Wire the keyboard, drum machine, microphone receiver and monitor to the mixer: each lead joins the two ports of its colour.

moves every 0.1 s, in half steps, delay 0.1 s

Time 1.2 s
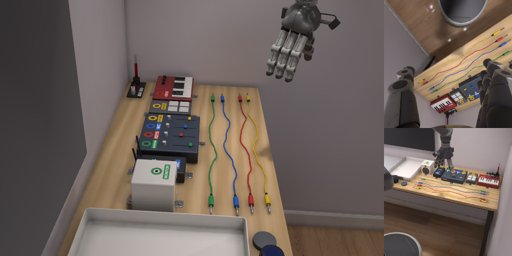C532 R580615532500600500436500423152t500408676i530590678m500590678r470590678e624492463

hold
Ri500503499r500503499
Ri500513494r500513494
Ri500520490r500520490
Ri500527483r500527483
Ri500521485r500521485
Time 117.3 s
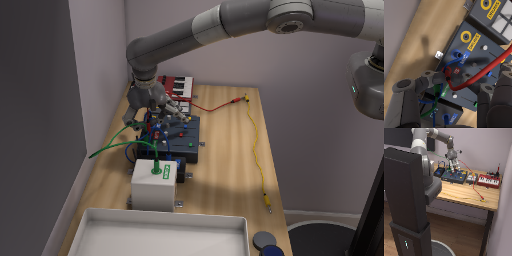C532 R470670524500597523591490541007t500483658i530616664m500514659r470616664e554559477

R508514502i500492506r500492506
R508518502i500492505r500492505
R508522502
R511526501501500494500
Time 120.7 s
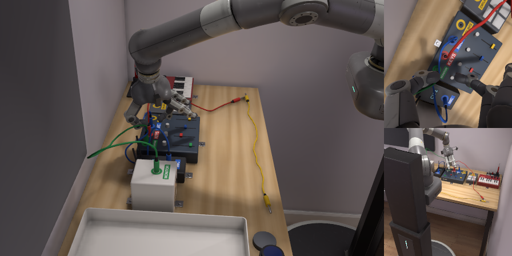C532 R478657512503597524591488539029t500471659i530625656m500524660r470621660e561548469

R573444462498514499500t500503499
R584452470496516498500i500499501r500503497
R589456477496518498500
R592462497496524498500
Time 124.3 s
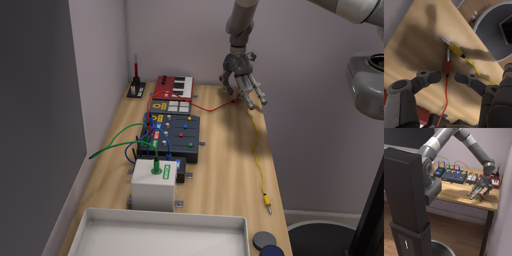C532 R548685604503600495562494422027t500474658i530624657m500524660r470619662e553548534

R501528498502500501500
R502522501
R500512500
hold
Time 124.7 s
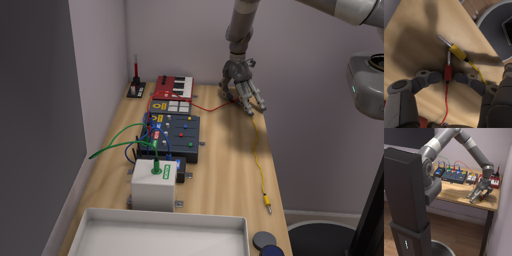C532 R548688604503600496563495422026t500475657i530624657m500524660r470619662e552551535

Rt500499501r500506495
Rr500507494
Rt500503501m500496500
Rt500504501m500495500r500502498
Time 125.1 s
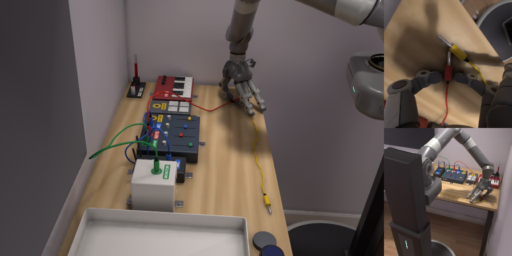C532 R548688604503600497562496422025t500475657i530624657m500523660r470625657e552551535

Rm500495500
Rt500503501m500495500
Rt500503501m500495500
Rm500495500
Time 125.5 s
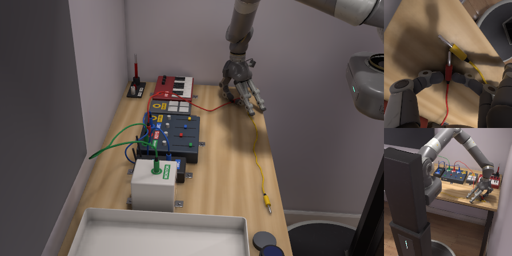C532 R548688604503600497562496422014t500479658i530624657m500517660r470624657e552551535

Rt500503500m500495500
Rt500504500m500495500
Rt500502499m500494497r500499501
Rt500510494i500495504m500481488r500495504
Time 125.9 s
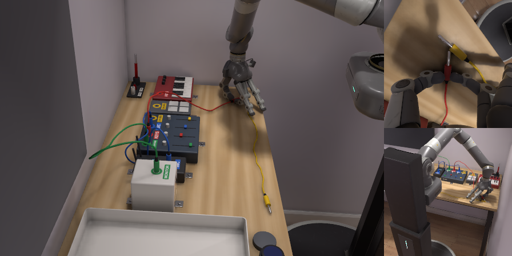C532 R548688604503600497562496422008t500481657i530624657m500513660r470624658e552551535

Rt500518488i500493506m500471477r500493506
R501502498t500520487i500492506m500469475r500492506
Rt500521487i500492506m500468475r500492506
R500494500i500492506m500468476r500492506
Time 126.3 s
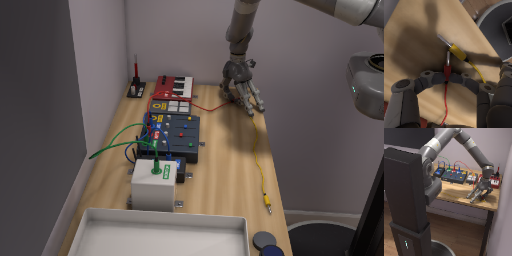C532 R548689603503600496562495422005t500483656i530616664m500511659r470618662e552551535

R499488502i500492505r500492506
R499478502i500492505m500467476r500492505
R500466500t500521487i500492505r500492505
R501456498i500492505m500467475r500492505
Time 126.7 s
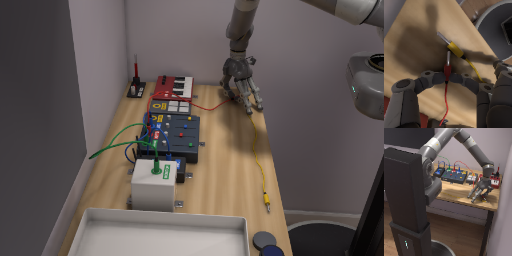C532 R548684604503600496563495422005t500483657i530606671m500511659r470608669e553548534

R501454498i500492505r500492505
R500462500i500493503r500492505
R499474502
R500488500
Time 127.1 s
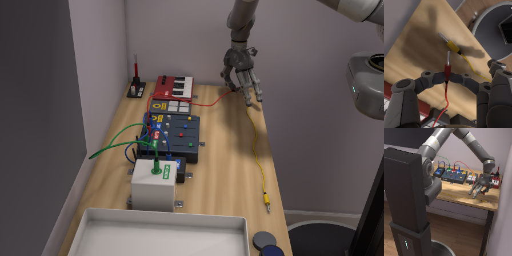C532 R548675604503600496563495422005t500483657i530597675m500512659r470599675e555542532

Ri500498501
hold
hold
Ri500516491r500516490
Ri500521488r500520487
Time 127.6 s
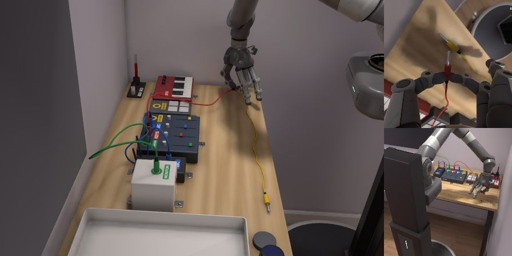C532 R548675604503600496562495422005t500483657i530598675m500512659r470602674e555542531

Ri500520487r500519487
Ri500517487r500516487
Ri500513490
hold
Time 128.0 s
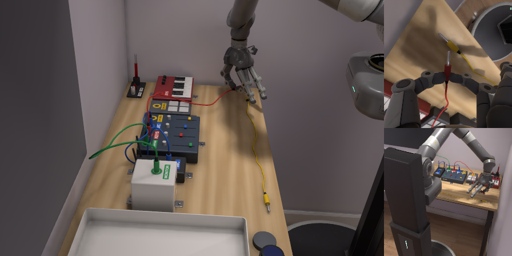C532 R548675604503600496562495422005t500483657i530623658m500512659r470624657e555542531

hold
hold
hold
R479486493499506502500
R455472487495512504500
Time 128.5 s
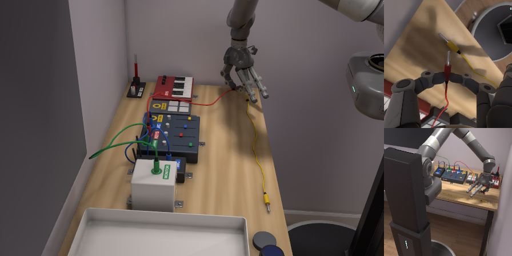C532 R546674603502600496561495421005t500483657i530627655m500512659r470626655e555541531

R434460483494518506500
R424456480494520508500
R419456482489522512500
R421458487485522519500
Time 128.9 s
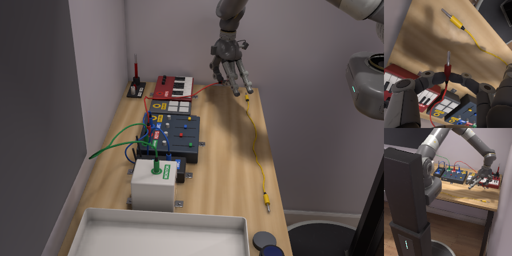C532 R529665599495599490548494413005t500483657i530627655m500512659r470626655e557537530

R429466496485520524500e516482529
R440472502483518527500e519486537
R446480503484516530500
R452482506484514530500
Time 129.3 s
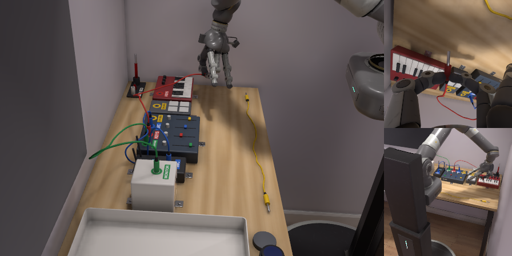C532 R515658598474595481537491407005t500483657i530627655m500512659r470626655e561534537

R453484507486514531500
R455486508487512534500
R453486507488512535500
R449490507489512533500
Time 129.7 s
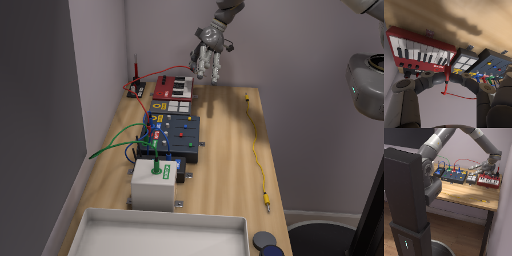C532 R503654599451583475530489405005t500483657i530627655m500512659r470626655e565532546

R439502504490512531500
R429514501491510529500
R428524500495506522500
R430530499498502517500
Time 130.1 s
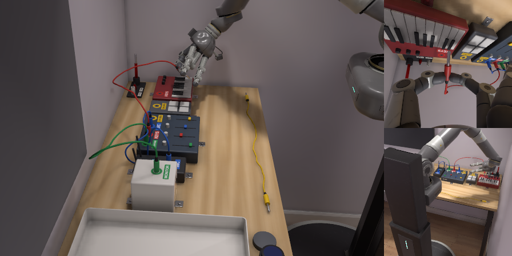C532 R486657599433569474525489404005t500483657i530627655m500512659r470626655e565539554

R432534496498500512500
R439536495500502509500
R452530497501502507500
R465520497499500506500
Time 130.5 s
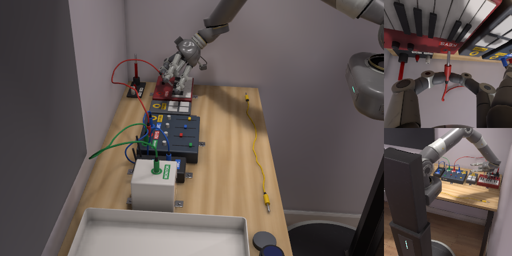C532 R474663598429565473526489404005t500483657i530627655m500512659r470626655e562549556

R482512500
R493506501
hold
R501500498
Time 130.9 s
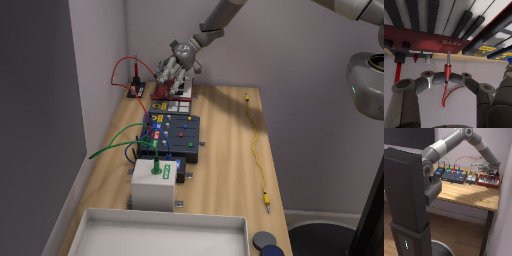C532 R471665598428564473526489404005t500483657i530627655m500512659r470626655e561552557

hold
hold
R487506495498502512500
R474512493496504525500
R475518496497502519500
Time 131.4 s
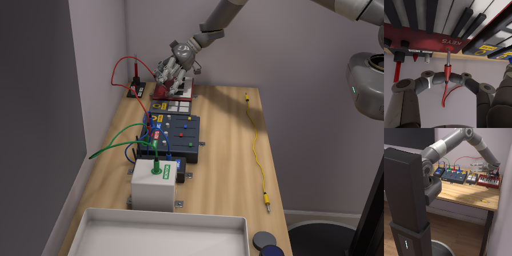C532 R469665597424559473526489404005t500483657i530627655m500512659r470626655e562555560

R480516496
R488512496
R496512498
R502510501
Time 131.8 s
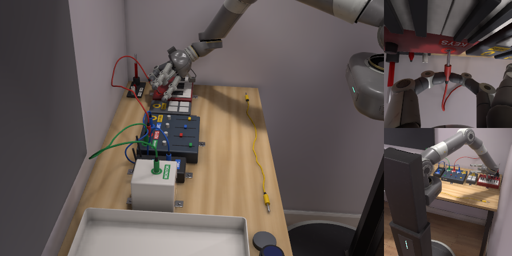C532 R466668596420554473526490404005t500483657i530626655m500512659r470626655e561559561

R503508499
R504506500
R508504502
R514500503501500494500
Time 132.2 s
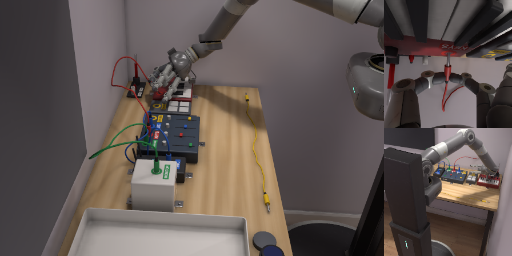C532 R466669596420554473526490404005t500483657i530626655m500512659r470626655e561559561

R518500505504500488500
R520500504509498480500
R525500504511498472500
R528500503513498466500
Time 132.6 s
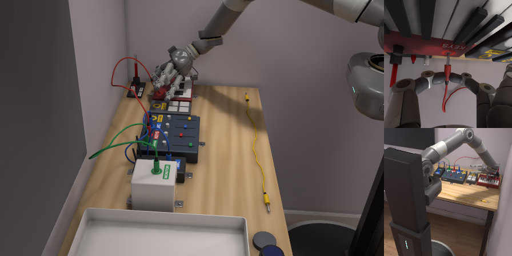C532 R469668597427563475526492404005t500483657i530627655m500512660r470626655e559554556

R528504503517498464500
R521506502519498465500
R515506501518498466500
R509508500515500467500
